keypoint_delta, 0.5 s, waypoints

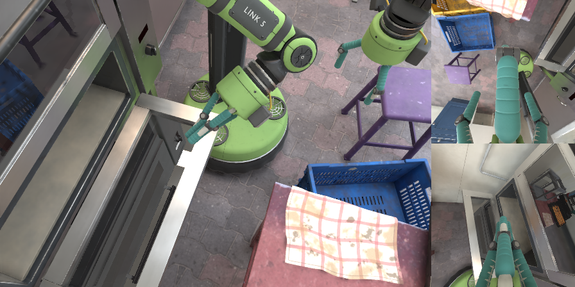R -37 538 275, -74 49 -47, -55 -83 -1, 2. L 308 553 417, 0 100 0, -90 0 -44, 102. Camera 1639, 1 90 44, 100 -1 0

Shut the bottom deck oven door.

R500628499497497501502504501 L500628499
